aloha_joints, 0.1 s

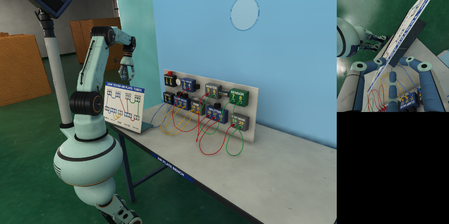R joints -36 33 72 5 89 25, 401 324 337, -31 -6 -95, 93 17 -32, 35, tips 0 -26 147, 22 13 147, -22 13 147. Torso joints 318. Base. Camera -341 -1020 738, 58 70 -41, 75 -66 -7
[-0.625, 0.572, 1.251, 0.092, 1.549, 0.432, 0.25, 0.000, -0.026, 0.147, 0.022, 0.013, 0.147, -0.022, 0.013, 0.147, 0.318, 0.000, 0.000, 0.000]

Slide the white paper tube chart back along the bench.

[-0.625, 0.570, 1.270, 0.093, 1.530, 0.432, 0.23, 0.000, -0.023, 0.147, 0.019, 0.011, 0.147, -0.020, 0.011, 0.147, 0.318, 0.000, 0.000, 0.000]
